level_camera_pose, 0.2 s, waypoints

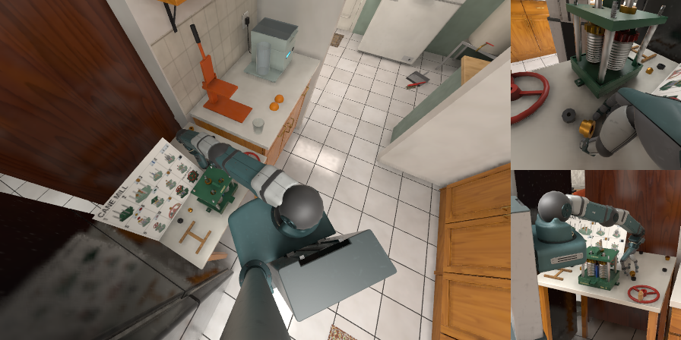R -250 907 485, 46 84 28, 6 28 -96, 26, tips 15 18 124, 16 74 125, 6 43 74. Base. Camera 929, 0 90 44, 100 0 0
R438727371546584528506528404026t500500500i500500500m500500500 B500500500

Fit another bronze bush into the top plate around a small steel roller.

R438727371546584528506528404027i499501500m500500499 B501500500
